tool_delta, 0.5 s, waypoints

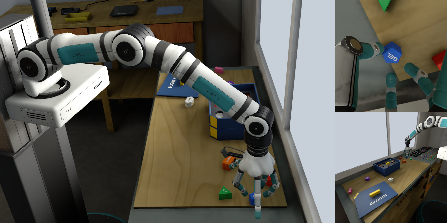R 203 848 909, 0 100 0, 98 0 18, 46, tips 0 -31 146, 112 -36 130, 18 25 146, -19 25 147, -112 -36 130. Base. Camera 1708, -4 52 86, 100 8 0

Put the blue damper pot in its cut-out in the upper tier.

R501500511500500501494t500504500i500500501m498496500r503496500l499499499 B500500500
